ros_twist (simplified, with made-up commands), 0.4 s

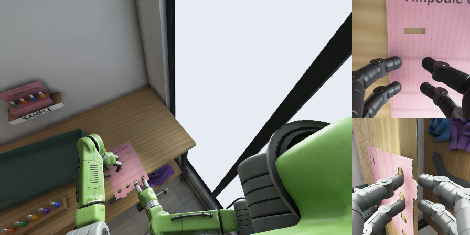R 367 40 3, 84 15 -53, -52 -9 -85, 16, tips 18 -16 147, 18 16 146, -18 16 147, -18 -16 147. L 487 154 28, 1 0 -100, 17 -98 0, 24, tips 18 20 146, 18 -20 146, -18 -20 147, -18 20 147. Base. Camera 103 -30 812, 56 -25 -79, -40 -92 0

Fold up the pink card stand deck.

right_twist: {linear: {x: 0.019, y: 0.004, z: 0.001}, angular: {x: 0.00, y: 0.00, z: 0.00}}
right_gripper: {position: 0.016}
right_thumb: {thumb_x: 0.000, thumb_y: 0.000, thumb_z: 0.000}
right_index: {index_x: 0.000, index_y: 0.000, index_z: 0.000}
right_middle: {middle_x: 0.000, middle_y: 0.000, middle_z: 0.000}
right_ring: {ring_x: 0.000, ring_y: 0.000, ring_z: 0.000}
left_twist: {linear: {x: 0.004, y: 0.006, z: -0.036}, angular: {x: 0.00, y: 0.02, z: 0.00}}
left_gripper: {position: 0.023}
left_thumb: {thumb_x: 0.000, thumb_y: 0.000, thumb_z: 0.000}
left_index: {index_x: 0.000, index_y: 0.000, index_z: 0.000}
left_middle: {middle_x: 0.000, middle_y: 0.000, middle_z: 0.000}
left_ring: {ring_x: 0.000, ring_y: 0.000, ring_z: 0.000}
cmd_vel: {linear: {x: 0.000, y: 0.000}, angular: {z: 0.000}}
